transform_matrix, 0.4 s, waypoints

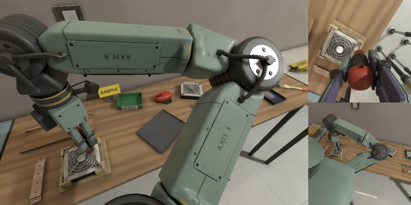R 485 77 211, 0 0 -100, -85 -53 0, 31. Base. Head -20 44. Camera 233 -28 539, 68 -25 -70, -34 -94 0
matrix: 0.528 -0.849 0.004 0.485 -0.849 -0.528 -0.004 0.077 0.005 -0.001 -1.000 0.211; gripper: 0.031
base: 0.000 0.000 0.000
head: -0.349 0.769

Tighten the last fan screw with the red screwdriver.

matrix: 0.996 -0.085 0.000 0.490 -0.085 -0.996 -0.001 0.079 0.000 0.001 -1.000 0.212; gripper: 0.022
